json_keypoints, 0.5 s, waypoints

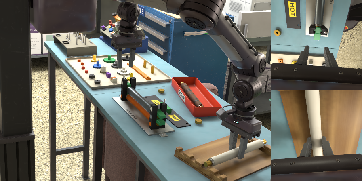R 485 -405 36, 0 0 -100, -22 98 0, 25. L 357 165 137, 0 0 -100, -100 0 0, 38. Base. Camera -332 -1357 706, 41 83 -37, 91 -41 6
{"right": {"points": [485.6, -405.5, 155.9, 490.4, -427.1, 35.9, 480.5, -383.5, 36.0]}, "left": {"points": [357.3, 165.0, 257.2, 328.1, 165.3, 137.3, 385.8, 165.1, 137.1]}, "base": [0.0, 0.0, 0.000]}

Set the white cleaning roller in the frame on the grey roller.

{"right": {"points": [477.1, -383.1, 251.1, 481.2, -400.6, 131.1, 473.7, -364.7, 131.2]}, "left": {"points": [357.1, 165.1, 257.3, 327.9, 165.4, 137.4, 385.6, 165.1, 137.2]}}
